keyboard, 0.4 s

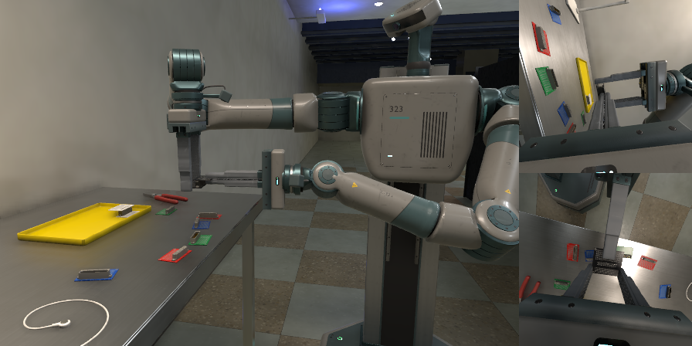R -157 159 810, 1 100 0, -12 0 -99, 59. L -109 147 804, -99 1 12, -1 -100 0, 0. Camera 274, 0 17 99, 100 0 0

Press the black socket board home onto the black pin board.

R> w1 z15 L> f3 x1
